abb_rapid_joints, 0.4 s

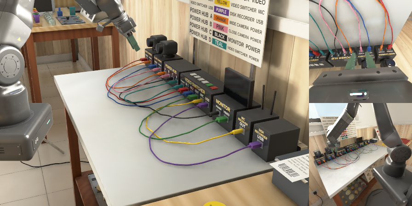R joints -59 36 93 -31 32 61, 450 426 149, 43 18 -89, -38 93 0, 30. Torso joints 430. Camera 549 -1052 534, -1 92 -40, 100 1 0
MoveAbsJ [-59.2,36.0,93.0,-31.3,32.2,61.2], vmax, fine, tool0;
g_MoveTo 29.7;
Set_torso [429.7];

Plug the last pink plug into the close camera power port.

MoveAbsJ [-60.7,33.1,94.6,-30.5,34.2,61.4], vmax, fine, tool0;
